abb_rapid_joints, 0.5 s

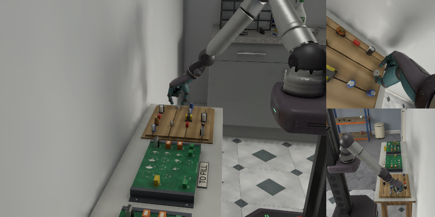R joints 66 54 36 104 -31 0 -19, 515 -250 30, 3 0 -100, 100 -1 3, 19, tips 15 23 124, 15 71 126, 6 43 74, -10 40 66, -21 39 60. Torso joints 643. Base. Camera 347 1111 586, 15 -91 -39, -99 -17 -1
MoveAbsJ [66.3,54.4,36.0,104.2,-31.1,-0.3,-18.5], vmax, fine, tool0;
g_MoveTo 18.6;
Set_thumb [14.6,23.4,124.1];
Set_index [15.4,70.6,125.6];
Set_middle [6.4,43.5,74.2];
Set_ring [-9.9,39.9,65.8];
Set_little [-21.4,39.3,59.6];
Set_torso [642.9];
Set_base [0.0,0.0,0.0];

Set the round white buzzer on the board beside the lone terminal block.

MoveAbsJ [65.4,55.8,34.7,103.8,-31.3,-1.6,-18.8], vmax, fine, tool0;
g_MoveTo 6.9;
Set_thumb [15.3,30.2,125.0];
Set_index [16.2,59.7,125.7];
Set_middle [6.3,43.4,74.3];
Set_ring [-9.9,40.0,65.9];
Set_little [-21.2,39.3,59.6];
